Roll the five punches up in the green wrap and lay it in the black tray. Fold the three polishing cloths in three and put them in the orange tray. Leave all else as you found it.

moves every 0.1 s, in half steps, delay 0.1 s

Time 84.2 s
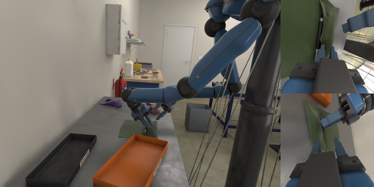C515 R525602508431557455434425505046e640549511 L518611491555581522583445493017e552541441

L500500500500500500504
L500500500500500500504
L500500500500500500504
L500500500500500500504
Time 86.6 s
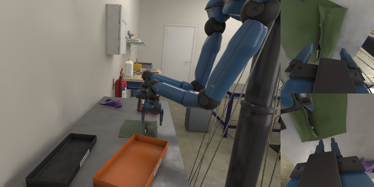C515 R502603526489599493401489508026e588556524 L521612496500600500600500492094e576552438

R469508503507500490500 L500518500
R470508502505500491500 L500520500
R473510502505500491500 L500518500
R476510502505500491500 L500518500
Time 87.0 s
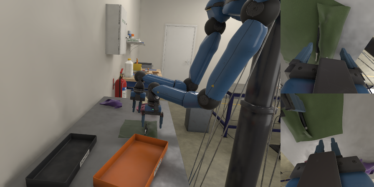C515 R496604527495600497400496508026e580554524 L521616496500600500600500492094e576552438

R479508502504500493500 L500514500
R486504500 L500510500
R492502500501500499500 L500506500
L503502500
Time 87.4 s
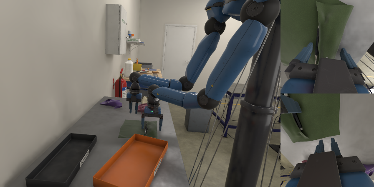C515 R492606527500600500400500508026e572552524 L521619496500600500600500492094e576551438

hold
hold
hold
L501500499500500500496
L503500500500500500492
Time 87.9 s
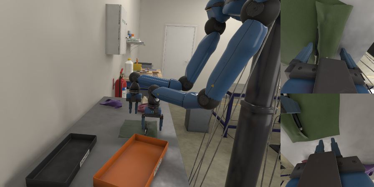C515 R492606527500600500400500508026e572551524 L521619496500600500600500492094e576552438

L506500500
L506498500500500500496
L504498499
L504500499500500500496
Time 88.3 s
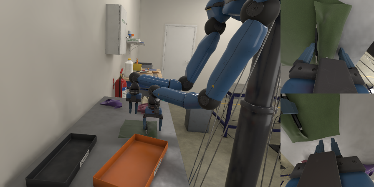C515 R492606527500600500400500508026e572551524 L522619496500600500600500492082e576552438

L506500500
L506500500500500500495
L506500500
L506500500500500500496
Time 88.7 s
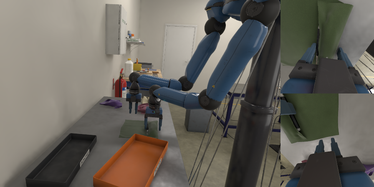C515 R492606527500600500400500508026e572551524 L523619496500600500600500492074e577552438

L506500500
L506500500500500500496
L506498500
L506498500500500500496
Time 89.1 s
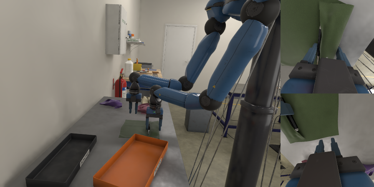C515 R492606527500600500400500508026e572551524 L524619496500600500600500492066e578552437

L506500500
L504500499500500500495
L506500497
L507500498500500500496
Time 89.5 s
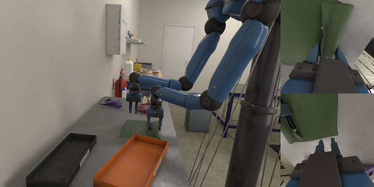C515 R492606527500600500400500508026e572551524 L525619496500600500600500492057e578553436

hold
L504498501500500500496
L506498500
L506500500500500500494
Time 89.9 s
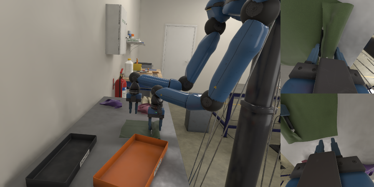C515 R492606527500600500400500508026e572551524 L526619496500600500600500492051e579553436

R500500500
L503498500500500500491
L506498500
hold
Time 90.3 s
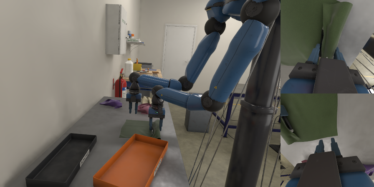C515 R492606527500600500400500508026e572551524 L527619495500600499600500492048e580553436

L503496500
hold
hold
hold
